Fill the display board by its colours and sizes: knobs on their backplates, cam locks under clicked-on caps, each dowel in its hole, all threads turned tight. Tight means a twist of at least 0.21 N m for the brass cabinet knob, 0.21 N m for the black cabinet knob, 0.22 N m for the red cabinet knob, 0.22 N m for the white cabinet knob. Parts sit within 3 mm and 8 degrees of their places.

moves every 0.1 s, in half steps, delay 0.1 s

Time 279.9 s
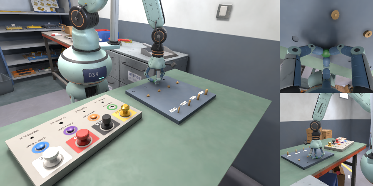C529 R524591450500600500423500437017t500482631i514508631m486508631e486451458

R475462462
R456466438
R445478421
R438492415
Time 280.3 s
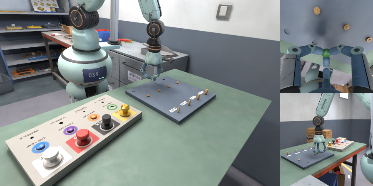C529 R517584440500600500423501437017t500482632i514508631m486508632e478446456

R440500413
R438500413
R438500415
R438500413
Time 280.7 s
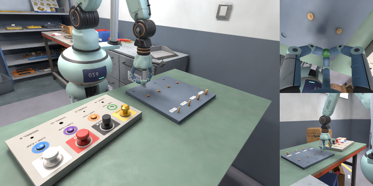C529 R504583421501600501423501437017t500482632i514508631m486508632e470444447

R440500413498500502500
R440502415
R440504417
R440506415
